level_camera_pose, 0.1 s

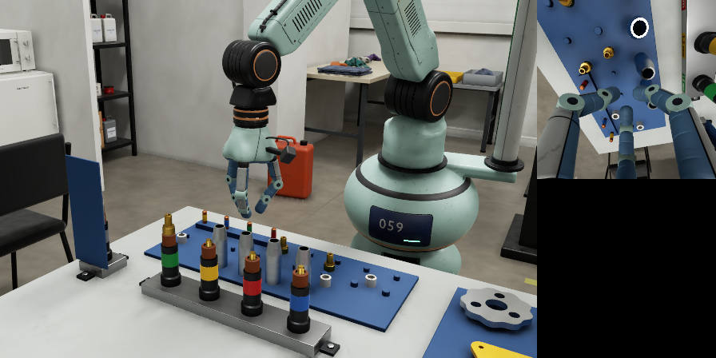R -27 348 881, 0 100 -1, -97 0 -25, 19, tips 0 -18 146, 15 9 147, -15 9 146. Base. Camera 469, 1 32 95, 100 -2 0
R493587470500600499403500475019t500500500i500500500m500500500 B500500500

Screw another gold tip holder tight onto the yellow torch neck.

R502595477500600500417500444020
